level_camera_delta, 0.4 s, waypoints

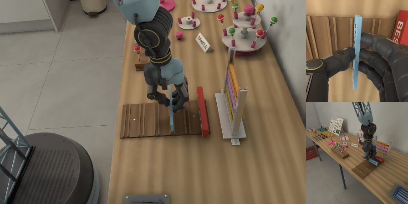R -11 686 597, 10 100 0, 100 -10 -1, 1, tips 0 -13 174, 30 11 177, 0 11 177, -30 11 177. Camera 762, -7 75 65, 100 10 0

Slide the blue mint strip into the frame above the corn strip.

R589359500500500500499t500537476i500479490m500477489r500479490
